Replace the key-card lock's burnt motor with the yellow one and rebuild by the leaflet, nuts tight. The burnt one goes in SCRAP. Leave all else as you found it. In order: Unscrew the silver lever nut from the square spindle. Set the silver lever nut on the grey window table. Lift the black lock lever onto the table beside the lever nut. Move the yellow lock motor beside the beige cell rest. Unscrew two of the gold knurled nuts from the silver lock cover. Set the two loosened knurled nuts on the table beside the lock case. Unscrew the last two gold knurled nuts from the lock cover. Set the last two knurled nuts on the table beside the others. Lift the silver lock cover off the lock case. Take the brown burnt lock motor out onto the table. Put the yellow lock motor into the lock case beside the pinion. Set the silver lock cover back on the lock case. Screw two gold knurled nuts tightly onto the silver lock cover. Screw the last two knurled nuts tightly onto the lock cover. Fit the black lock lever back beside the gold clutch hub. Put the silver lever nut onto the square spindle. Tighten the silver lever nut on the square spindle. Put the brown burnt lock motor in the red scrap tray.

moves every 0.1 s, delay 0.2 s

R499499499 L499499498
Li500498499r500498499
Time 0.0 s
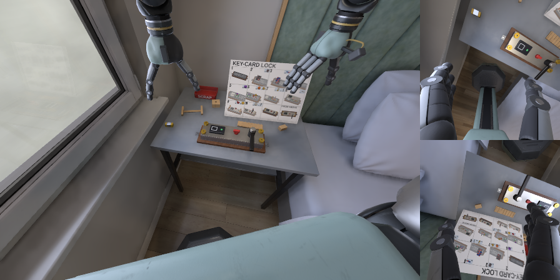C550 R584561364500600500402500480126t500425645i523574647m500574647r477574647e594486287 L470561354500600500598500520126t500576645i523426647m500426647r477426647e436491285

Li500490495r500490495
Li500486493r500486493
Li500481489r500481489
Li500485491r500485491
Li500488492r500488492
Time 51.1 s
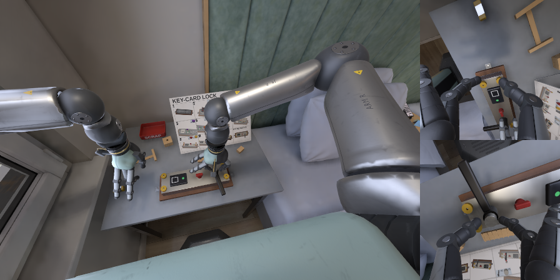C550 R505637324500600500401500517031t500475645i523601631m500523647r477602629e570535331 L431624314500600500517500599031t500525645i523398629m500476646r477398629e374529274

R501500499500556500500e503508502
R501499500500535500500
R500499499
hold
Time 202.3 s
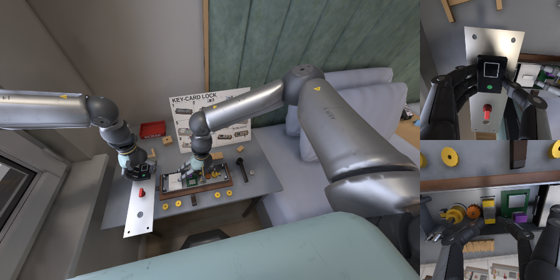C550 R489652327495600499402495480018t500481645i523601630m500516647r477601630e558547334 L431633317499600494598502519043t500531644i523470646m500470646r477470646e382524280

Rt500497500i500498502m500502500r500499502
Ri500500501
Ri500502499r500502499
Rt500499500i500502498
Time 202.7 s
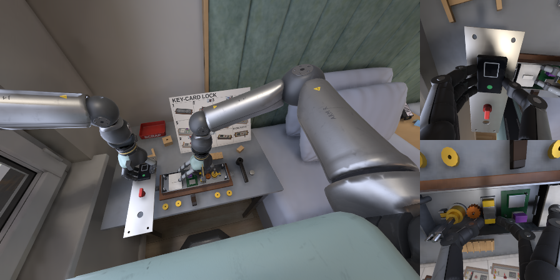C550 R489652327495600499402495480020t500480645i523600632m500518647r477601631e558547334 L431633317499600494598502519043t500531644i523470646m500470646r477470646e382524280

hold
hold
hold
hold
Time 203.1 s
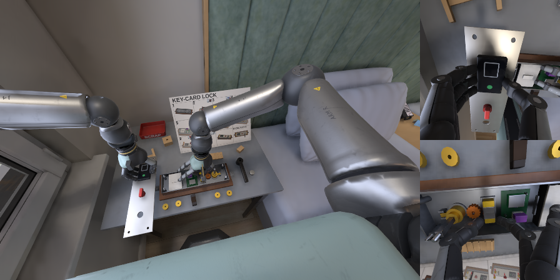C550 R489652327495600499402495480023t500479645i523601630m500519647r477602630e558547334 L431633317499600494598502519043t500531644i523470646m500470646r477470646e382524280

hold
Rt500497500m500503500
Rt500496500
Rt500496500m500503500
hold
Rt500497500
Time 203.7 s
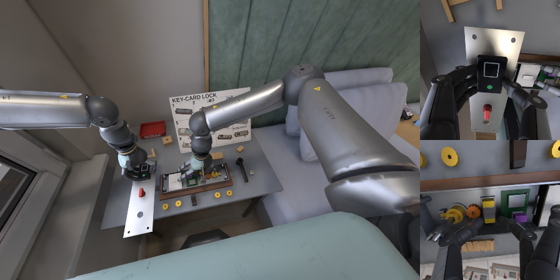C550 R489652327495600499402495480026t500477645i523602630m500521647r477602629e558547334 L431633317499600494598502519043t500531644i523470646m500470646r477470646e382524280

Rm500501500
Rt500498501
Rt500498501
Ri500501499
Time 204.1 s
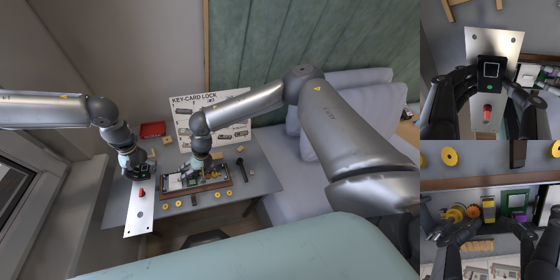C550 R489652327495600499402495480030t500475644i523602630m500523647r477602629e558547334 L431633317499600494598502519043t500531644i523470646m500470646r477470646e382524280

R501494499
R501485499
R500475499t500501500
R500469499
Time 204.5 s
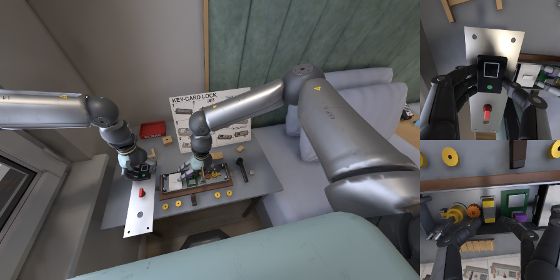C550 R489651327495600499402495480031t500474645i523602629m500523647r477602629e558547333 L431633317499600494598502519043t500531644i523470646m500470646r477470646e382524280

R501474499
R501487500
hold
hold
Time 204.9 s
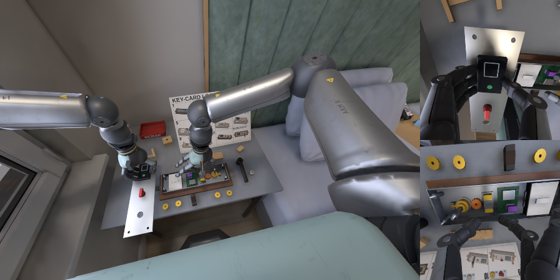C550 R489640327495600500402495480031t500475645i523603629m500523647r477602629e560541333 L431633317499600494598502519043t500531644i523470646m500470646r477470646e382524281

hold
R501489499t500499500m500501500
R503478499500499500500
R515476501500495500500e517484497
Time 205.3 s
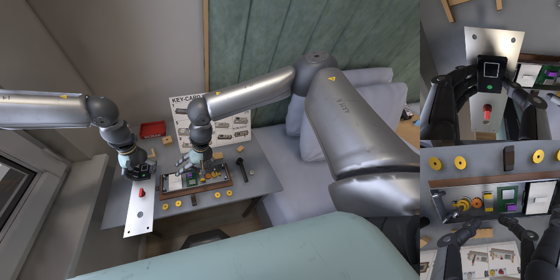C550 R489639327495600499402495480031t500475645i523603629m500523647r477602629e560540333 L431633317499600494598502519043t500531644i523470646m500470646r477470646e382524280

R527481502500489500500e527484495 L503498498500498500500
R532488503501472500500e530487494 L511498496500489501500
R533495503502455499500e526489493 L519498493500479501500
R532498503502448499500e525490493 L524497492500472500500
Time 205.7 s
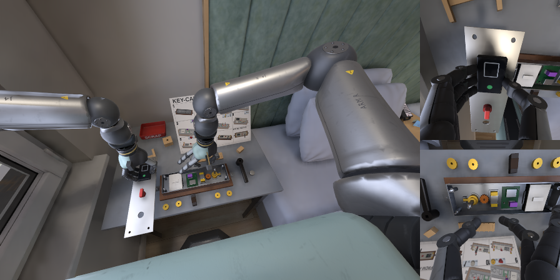C550 R495631327495600499404495472032t500474645i523603629m500524647r477602629e567535331 L431634317499600494598502520043t500531644i523470646m500470646r477470646e382525281

R531499502502446499500e525491492 L526498490500469500500
R531498502502446499500e524492491 L527498490500468500500
R532498502502446499500e524493490 L528498490500467500500
R531498503501447499500e523494490 L528497490500468500500
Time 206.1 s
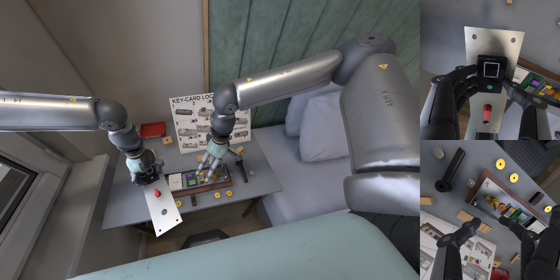C550 R508630329496600499447497415032t500474645i523603629m500524647r477602629e579530328 L440634314501600495583502555043t500531644i523470646m500470646r477470646e384526284

R531498503501446499500e523494489 L528498489500468499500
R531498502501446499500e522495488 L526498490500467499500
R531498502501446499500e522496488 L527497490499467499500
R530498502501447499500e520498488 L527497490499468499500
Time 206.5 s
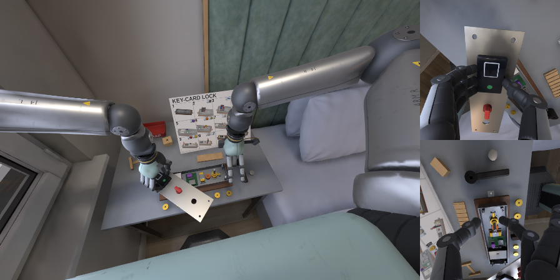C550 R522629330497600499525500403032t500474645i523603629m500524647r477602629e589527323 L452633310503600497547502588043t500531644i523470646m500470646r477470646e388528289

R531498503501446499500e521496486 L526498491499469499500
R531498503500446499500 L522499491499473499500
R528498502500451499500 L517498493500479499500
R517499500500469499500 L509498496500488499500
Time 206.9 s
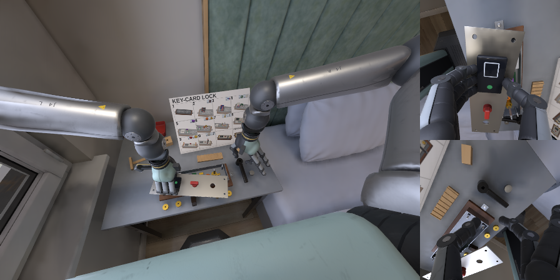C550 R535629332499600500588501452032t500474645i523603629m500524647r477602629e600525317 L464633306505600498500502600043t500531644i523470646m500470646r477470646e395531294

hold
hold
hold
hold
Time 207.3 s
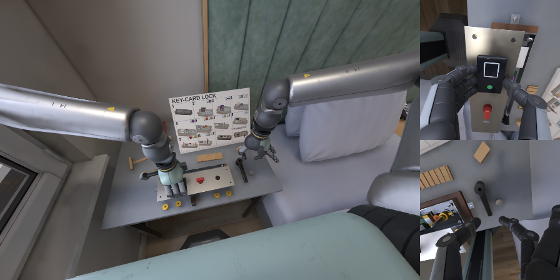C550 R543629333499600499600501498033t500474645i523603629m500524647r477602629e606525313 L469633305505600498480503598043t500531644i523470646m500470646r477470646e397532296

L500498498501500499500
hold
hold
hold
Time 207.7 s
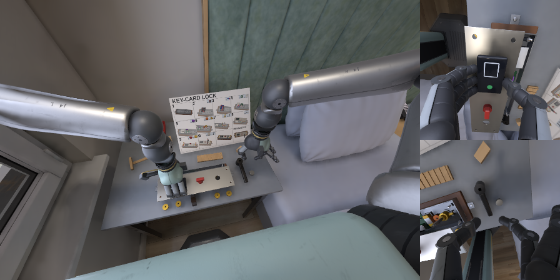C550 R543629333500600499600500498033t500474645i523603629m500524647r477602629e606525313 L469633304506600499480503598043t500531644i523470646m500470646r477470646e397532296

R499499499 L498499508500500500500
L496499516500500501500
L495499520
L495499521501500501500
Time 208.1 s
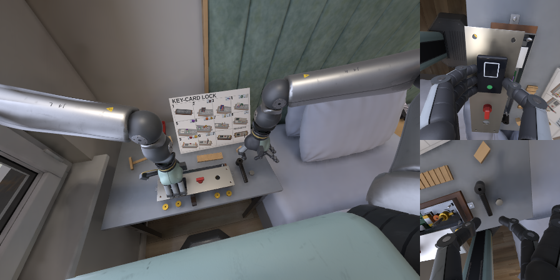C550 R543629333500600499600500498033t500474645i523603629m500524647r477602629e606525313 L468633306506600499480502598043t500531644i523470646m500470646r477470646e397532296

L495504519
L496509515
L497514508
L499516502
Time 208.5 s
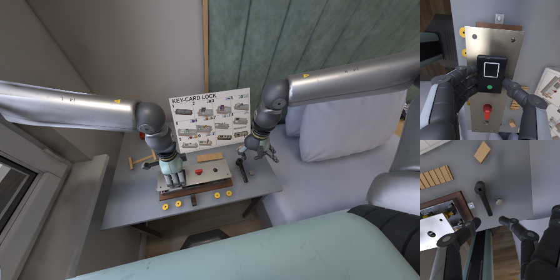C550 R543629333500600499600500498033t500474645i523603629m500524647r477602629e606525313 L467634315504600499480502598043t500531644i523470646m500470646r477470646e399532297

L500514498
L500510498
L499507499
L499505499
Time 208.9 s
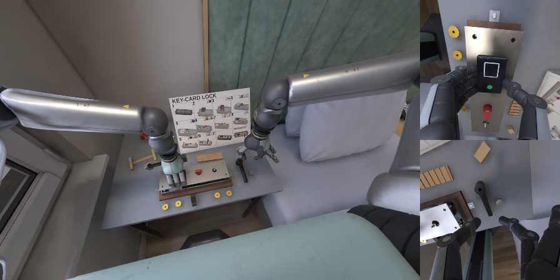C550 R543629332500600499600500497033t500474645i523603629m500524647r477602629e606525313 L466641317504600499480502598043t500531644i523470646m500470646r477470646e399537298

L500504499
L500503499
hold
hold
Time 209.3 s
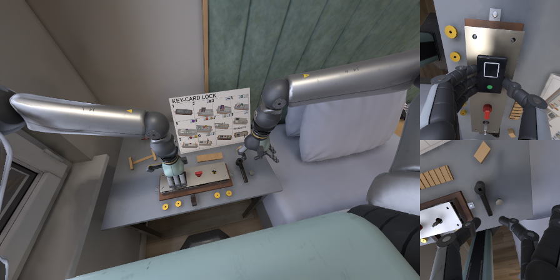C550 R543629333500600499600500497033t500474645i523603629m500524647r477602629e606525313 L466644317504600499480502598043t500531644i523470646m500470646r477470646e400539299

hold
L500500499e504499501
L500502499
L500503499500499500500
L499503499
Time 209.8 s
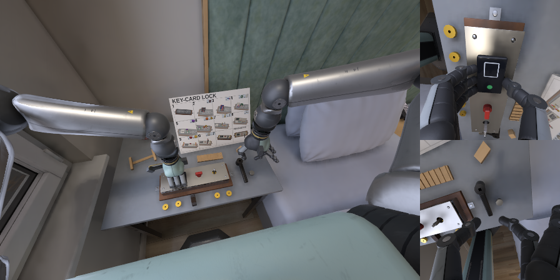C550 R543629333500600499600500497033t500474645i523603629m500524647r477602629e606525313 L466645317504600499480502598043t500531644i523470646m500470646r477470646e400540299

L499501499500500500500
hold
L499499498
L498499499
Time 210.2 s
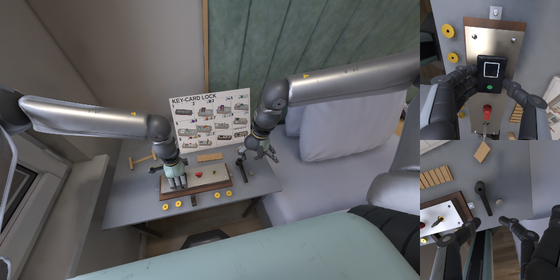C550 R543629332500600499600500497033t500474645i523603629m500524647r477602629e605525313 L466647317503600499480502598043t500532644i523470646m500470646r477470646e401540300

L499499499
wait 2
L500499500500500501500
L500499500500500502500
hold
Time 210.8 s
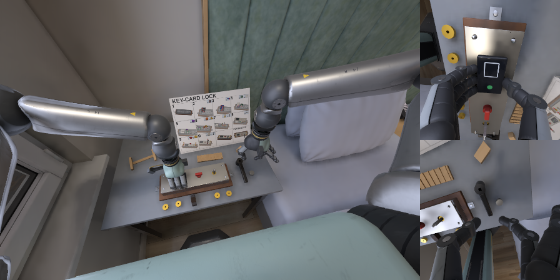C550 R543629333500600499600500497033t500474645i523603629m500524647r477602629e606525313 L466647317503600499480502598043t500532644i523470646m500470646r477470646e401540300

L499499499
L499499498
hold
L500499497
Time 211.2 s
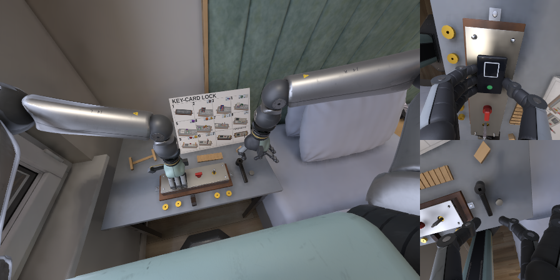C550 R543629333500600499600500497033t500474645i523603629m500524647r477602629e605525313 L466647317502600499480501598043t500532644i523470646m500470646r477470645e402540300

L501499497
L501499499
hold
L501499500
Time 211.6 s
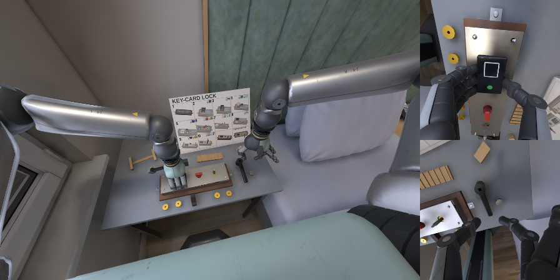C550 R543629333500600499600500497033t500474645i523603629m500524647r477602629e605525313 L466647317502600499479501598043t500532645i523470646m500470646r477470645e402540300

L500498501
L499498501
hold
L498499499
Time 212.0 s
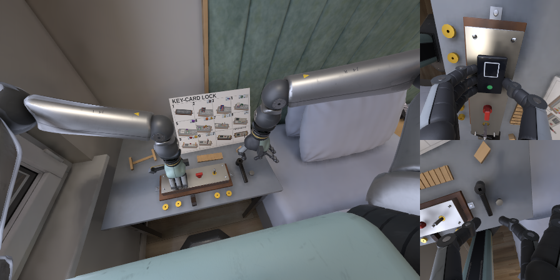C550 R543629333500600499600500497033t500474645i523603629m500524647r477602629e606525313 L466648317501600499480501598043t500532645i523470646m500470646r477470645e403540301

L499499498
hold
hold
hold
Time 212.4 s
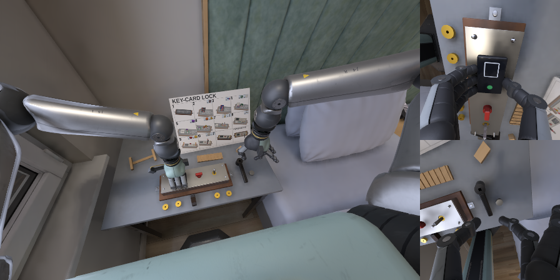C550 R543629333500600499600500497033t500474645i523603629m500524647r477602629e605525313 L466648317501600499480501598043t500532645i523470646m500470646r477470645e402540301

Lt500483496i500509498m500510498r500509498
Lt500499500i500501500m500501500r500501500
L499499499t500501500i500499500m500499500r500499500
hold
Lt500500499i500499500m500499500r500499500
Li500499500
Lt500504500i500495500m500495500r500495500
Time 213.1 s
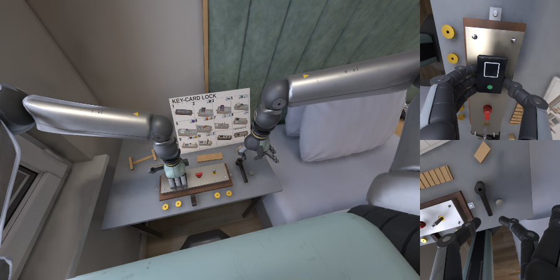C550 R543629333500600499600500497033t500474645i523603629m500524647r477602629e605525313 L466648317502600499480501598048t500534645i523468646m500468646r477468646e402540301

Lt500506500i500494500m500494500r500494500
hold
Lr500498501
Lt500501500r500499501
hold
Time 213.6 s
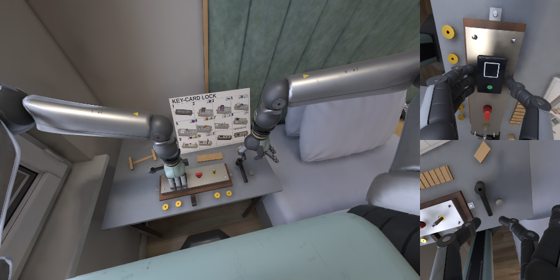C550 R543629333500600499600500497033t500474645i523603629m500524647r477602629e605525313 L466648317502600499480501598059t500539644i523463646m500463646r477462646e402540301

L500494499
L500485499
L500477499
L500473498
L500477499
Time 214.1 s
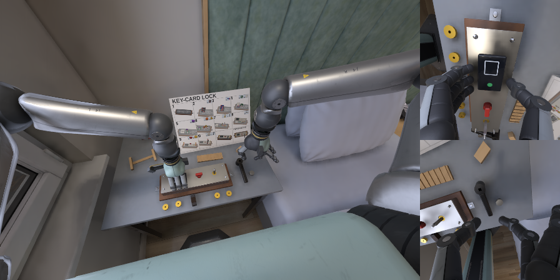C550 R543629333500600499600500497033t500474645i523603629m500524647r477602629e606525313 L466645317502600499479501598059t500540644i523462646m500462646r477462647e402539300

L499489499
hold
hold
hold
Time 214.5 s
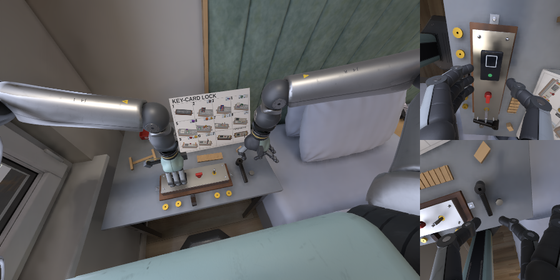C550 R543629333500600500600500497033t500474645i523603629m500524647r477602629e605525313 L466636317501600499480501598059t500540644i523462646m500462646r477462647e401534299

hold
Lt500500501i500499500m500499501r500499500
Lt500506502i500490502m500494502r500491501
Lt500517504i500471501m500483503r500474501
Lt500526502i500453493m500473501r500457495
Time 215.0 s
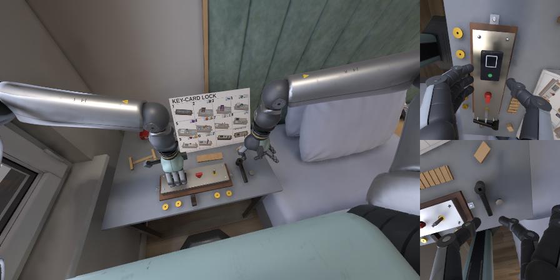C550 R543629333500600499600500497033t500474645i523603629m500524647r477602629e605525313 L466636317501600499480501598061t500540645i523462647m500461647r477461647e401534298

Lt500528499i500457488m500472498r500454487
Li500470486m500481497r500466485
Lt500512497i500485491
Lt500507498i500489492r500490493
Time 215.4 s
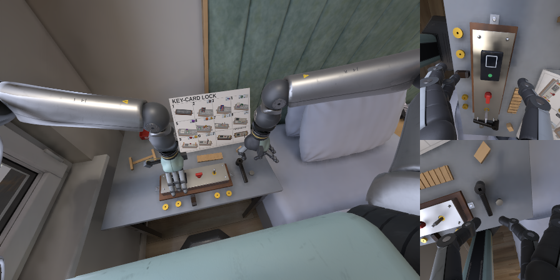C550 R543629333500600499600500497033t500474645i523603629m500524647r477602629e605525313 L466636317501600499480501598117t500567647i523413640m500432648r477414641e401534298

Lt500504499i500492494r500493495
R498499498 L498499498t500500499m500502500r500495496
R492501493 L493500491500503500500t500494500m500505500
R484504487 L486500483500509500500t500491500m500508500
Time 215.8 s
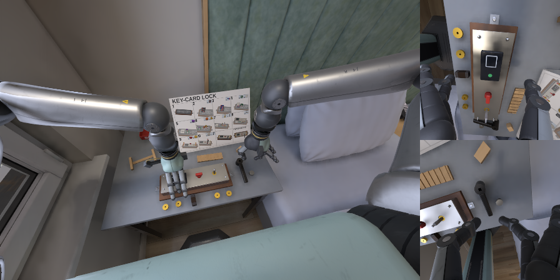C550 R543629333500600499600500497033t500474645i523603629m500524647r477602629e605525313 L466636317501600499480501598126t500575645i523399630m500427647r477399630e401534298

R474507480 L479500477501524500500t500490500m500510500e484494488
R466509475501500500500 L475501473501538500500t500490500m500510500e481491485
R462511470 L474501471501545500500t500492500m500510500
R463512468e457502521 L477503471500546500500t500494500m500511500
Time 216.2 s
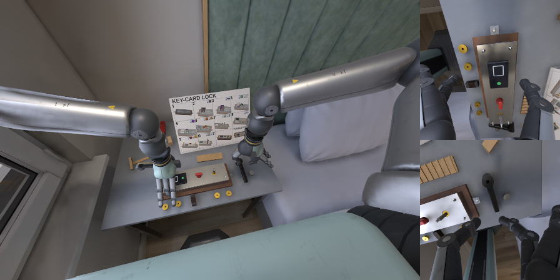C550 R534632326500600500600500497033t500474645i523603629m500524647r477602629e600525317 L459636310501600499505501600109t500565646i523398629m500438647r477399631e395532295

R472516465 L485508469500547500500t500494499m500511500
R483521463500499501500 L493515469501546500500t500494499m500511500
R494526470 L500522474500541501500t500493499m500511500
R500528480 L503526482500533501500t500492500m500511500e508516511
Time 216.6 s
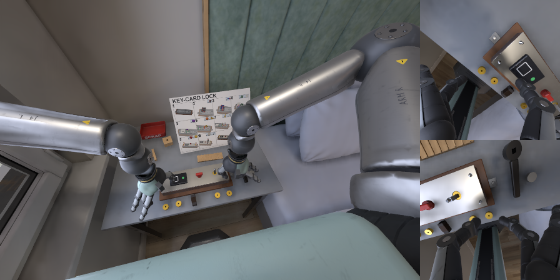C550 R522638312501600500600499497033t500474645i523603629m500524647r477602629e583527326 L451639297501600500568500573088t500557645i523398629m500451647r477399631e388531289

R502525491500500500500 L503524490500519500500t500491500m500512500
R502518497 L501518497t500491500m500512500
R500510499 L499510499t500491500m500512500
L499503499t500491500m500505500
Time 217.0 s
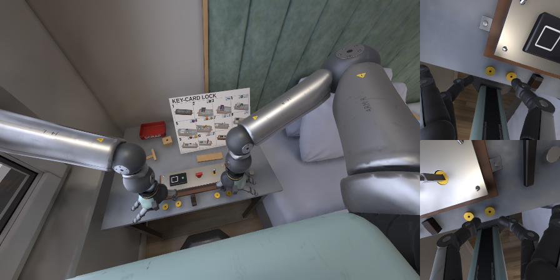C550 R521649305500600500600500498033t500474645i523603629m500524647r477602629e576536330 L452650291500600500591500541066t500548645i523398629m500464647r477399631e389537292

Lt500491500m500505500
R501499499 Lt500490500m500504500
Lt500489500
Lt500489500
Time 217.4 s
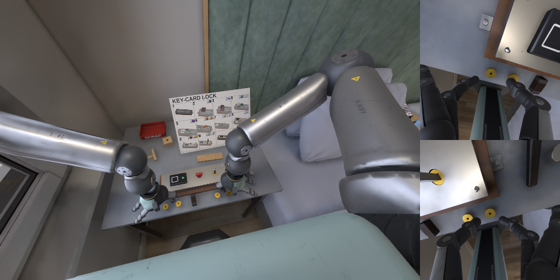C550 R521651305500600500600500498033t500474645i523603629m500524647r477602629e576538331 L452652291500600500591500541048t500539645i523398629m500473647r477399631e389540293

Lt500492498i500501501m500513496r500499499
Lt500499500i500500499m500501500r500498498
Lt500498500
Lt500498500i500498498r500497497
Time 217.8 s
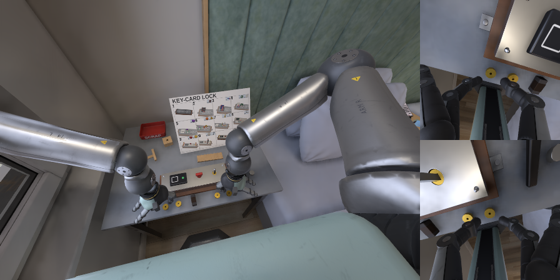C550 R521651305500600500600500498033t500474645i523603629m500524647r477602629e576538330 L452652291500600500591500541029t500528645i523398630m500481645r477400631e389540293

Li500498498
hold
R500504500500505500500 L501504499t500499500i500496496
R500512499501515500500 L501511499500502501500i500497497
R501516499501518500500 L500515499i500497498r500496497
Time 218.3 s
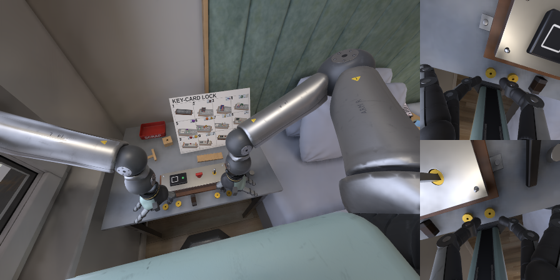C550 R521651305500600500600500498033t500474645i523603629m500524647r477602629e576538330 L452652291500600500591500541032t500526645i523401632m500477647r477400631e389540293

R501514499500512500500 L500515499501501500500
R501511499500506500500e503515501 L500512499i500497497r500498498
R500508498e506517500 L500509499
R500505499 L500505499500500500500
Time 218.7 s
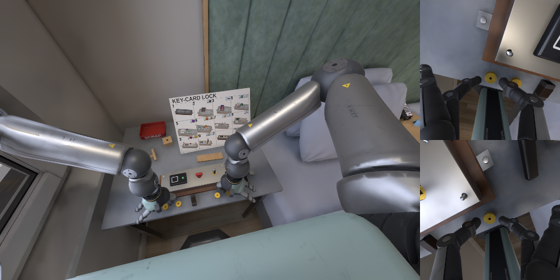C550 R521657305500600500597500478033t500474645i523603629m500524647r477602629e575544331 L452657291500600500592500539031t500526645i523400631m500477647r477398629e391544294

hold
hold
R500500499
hold
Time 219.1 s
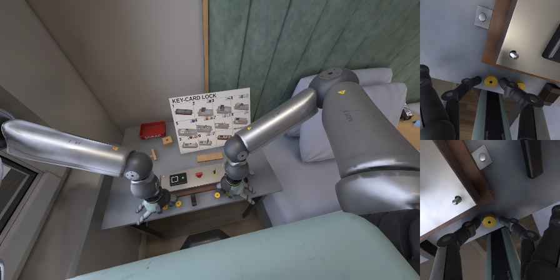C550 R521659306500600500597500476033t500474645i523603629m500524647r477602629e576548331 L452660291500600500592500539031t500526645i523398629m500477647r477397629e391547295

Rt500504500m500496500 Lt500497500m500504500
R500499499t500506500m500495500 Lt500496500m500505500
Rm500495500 Lt500496500m500506500
Rt500503500m500498500 Lt500496501
Rt500504499i500498502m500494498r500499501 Lt500496501
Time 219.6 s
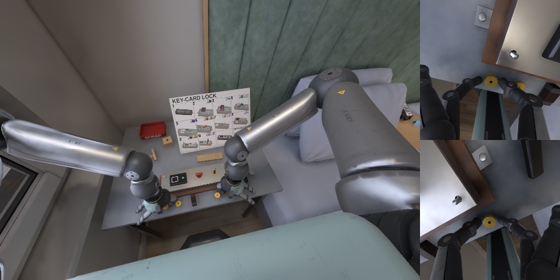C550 R521660305500600500597500476027t500476645i523603629m500521647r477602629e576549331 L452660291500600500592500539027t500524645i523398629m500479647r477397629e391547295

Rt500508497i500495504m500488496r500495504 Lt500498499m500504498r500501501
Rt500511496i500494505m500483494r500494505 Lt500495498i500504503m500511496r500504504
Ri500494505m500485494r500494505 Lt500491496i500506505m500516493r500506505
R500498499t500511496i500494505r500494505 L500498500i500506505r500506505
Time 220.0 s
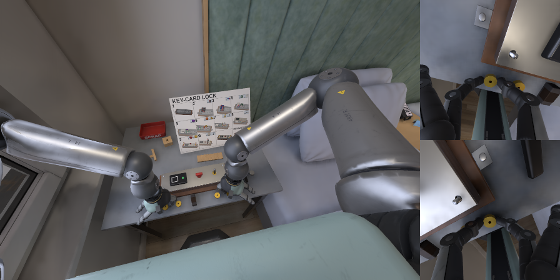C550 R521660305500600500597500476020t500480645i523601630m500517646r477601631e576549331 L452660291500600500592500539021t500521645i523398629m500482647r477397629e391547295

R500496499i500494505r500493505 L500496500t500490496i500506505m500516494r500506505
Ri500493505r500493505 L501496499i500506505m500515495r500506505
R500498499i500493504r500493504 Li500507505r500507505
Ri500494504r500493504 Li500507504
